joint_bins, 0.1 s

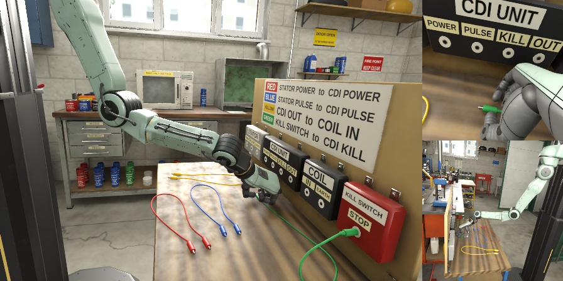R joints 28 17 64 37 -53 -21, 658 -143 7, 10 41 -91, 97 -23 0, 13, tips 22 33 129, 24 79 131, 8 53 89, -13 48 80. Torso joints 757. Base. Camera 337 -809 395, 21 94 -26, 98 -20 4

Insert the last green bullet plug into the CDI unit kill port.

128 128 126 129 130 127 31 128 128 128 128 128 128 128 128 128 128 128 128 128 128 128 128
